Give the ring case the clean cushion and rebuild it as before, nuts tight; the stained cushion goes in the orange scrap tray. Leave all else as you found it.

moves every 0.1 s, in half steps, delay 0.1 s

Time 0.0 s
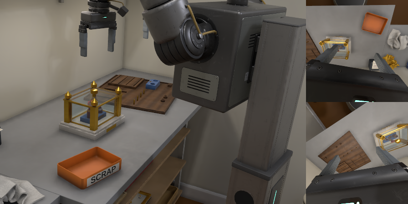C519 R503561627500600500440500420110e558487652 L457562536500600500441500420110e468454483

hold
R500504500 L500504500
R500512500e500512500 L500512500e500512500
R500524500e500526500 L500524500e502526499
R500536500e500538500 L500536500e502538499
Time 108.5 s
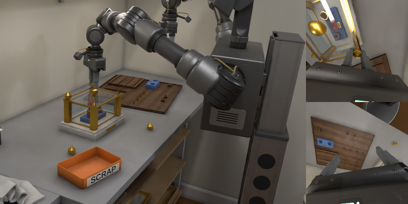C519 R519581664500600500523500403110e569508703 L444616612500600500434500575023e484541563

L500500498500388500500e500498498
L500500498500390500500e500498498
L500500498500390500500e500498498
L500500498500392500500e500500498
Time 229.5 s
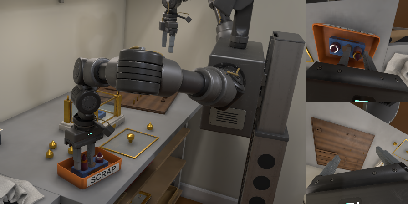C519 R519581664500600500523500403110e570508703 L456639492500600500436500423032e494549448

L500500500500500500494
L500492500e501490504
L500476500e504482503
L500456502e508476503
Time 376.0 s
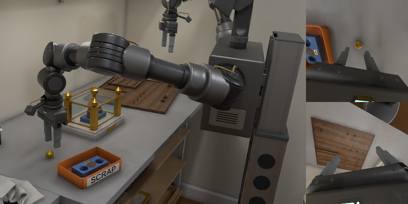C519 R519581664500600500523500403110e570509703 L425637517501600500427500568046e472550481

L497502496
hold
hold
hold
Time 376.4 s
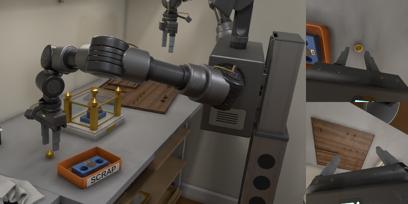C519 R519581664500600500523500403110e570509703 L424638516500600500424500565046e472551481

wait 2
L498500502500484498494
L495502505500466498500
L495508505500464500500
L496514503500472500500
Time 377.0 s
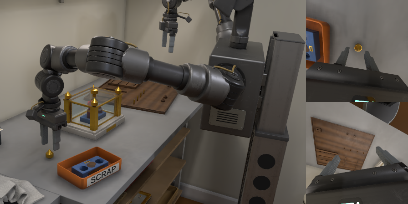C519 R519581664500600500523500403110e570509703 L423639517500600500415500553040e471552482

L498526500500484500500
L500540500
L500538500
L500530500
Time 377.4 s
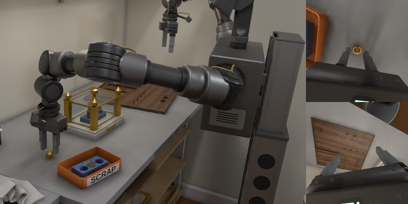C519 R519581664500600500523500403110e570509703 L423644517500600500410500544040e470556482

L500514500
hold
hold
L500500500500500500480
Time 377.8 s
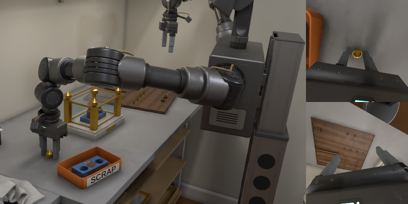C519 R519581664500600500523500403110e570509703 L423648517500600500410500544040e469558482

hold
hold
hold
L500496500
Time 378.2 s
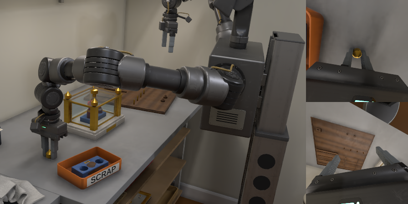C519 R519581664500600500523500403110e570509703 L423648517500600500410500544024e469558482

L501480504500498500500
L501462508500496500494
L504458516500492500500
L505462524500486500500
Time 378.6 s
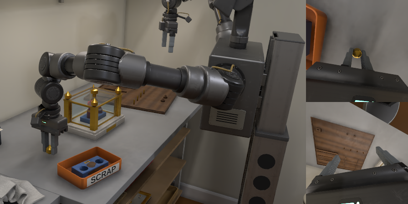C519 R519581664500600500523500403110e570509703 L423642518500600500409500541024e470555483

L508464531500482500500e500474518
L509460539500478500500e502460528
L511444555500470500500e503452538
L513430569500462500500e505444552
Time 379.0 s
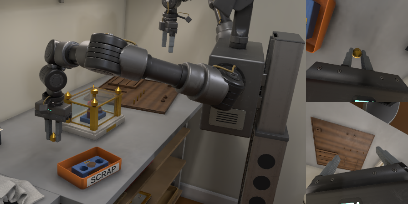C519 R519581664500600500523500403110e570509703 L425632527500600500403500524024e470547488

L516424575500458498500e508436561
L516422575500456498500e510440563
L516424577500456500500e514444563
L516428577500456500500e519446566
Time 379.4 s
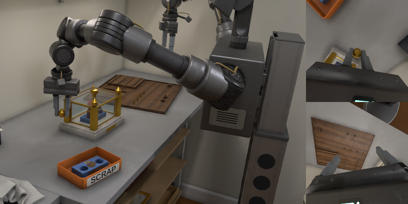C519 R519581664500600500523500403110e570508703 L428618541500600500400500496024e472537498

L517438582500452500500e520452572
L518454588500448500500e514470573
L518476592500446500500e508486576
L519494596500444500500e506498578
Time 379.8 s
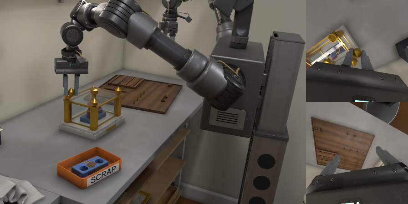C519 R519581664500600500523500403110e570508703 L433606562500600499410500456024e476527518

L519500598502444500500e506502580
L519500596502444500500e511504581
L521500598500442500500e513510585
L521500598500442500500e518512588
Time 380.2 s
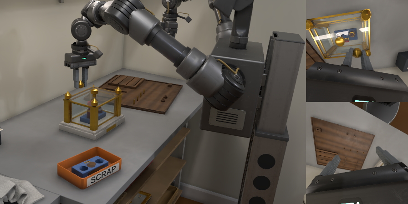C519 R519581664500600500523500403110e570509703 L437606581500600500432500426024e478527531

L519500598500444500500e524516592
L518502592500446500500
L517500584500450500500
L515500571502460502500
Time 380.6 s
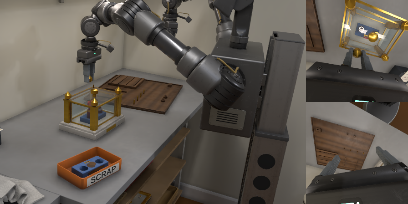C519 R519581664500600500523500403110e570509703 L441606601501600499468500405024e483531552

L511500551502470502500e523516553
L506498533500480500500e523506537
L502498516500490500500e513502521
Le503502506
